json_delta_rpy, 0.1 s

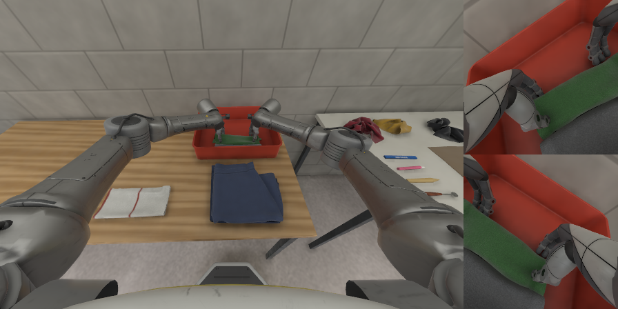R 799 -121 34, -24 13 -96, 97 8 -23, 37, tips 14 23 134, 25 76 136, 6 76 136, -11 77 131. L 797 60 35, -23 -13 -96, -97 6 23, 38, tips 14 -23 134, 24 -77 135, 6 -77 135, -11 -76 131. Base. Head 0 49. Camera 136 0 643, 66 0 -75, 0 -100 0

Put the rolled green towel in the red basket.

{"right": {"position": {"x": 1.1, "y": 0.7, "z": 0.8}, "rotation": {"roll": 0.0, "pitch": -0.4, "yaw": -0.5}, "grip": 0.35, "thumb": {"thumb_x": 0.1, "thumb_y": 1.5, "thumb_z": -0.1}}, "left": {"position": {"x": 1.1, "y": -0.4, "z": 1.1}, "grip": 0.21, "thumb": {"thumb_x": 0.9, "thumb_y": -7.7, "thumb_z": -1.9}, "index": {"index_x": 0.0, "index_y": 4.0, "index_z": -1.0}, "middle": {"middle_x": 0.0, "middle_y": 2.4, "middle_z": -1.1}}}
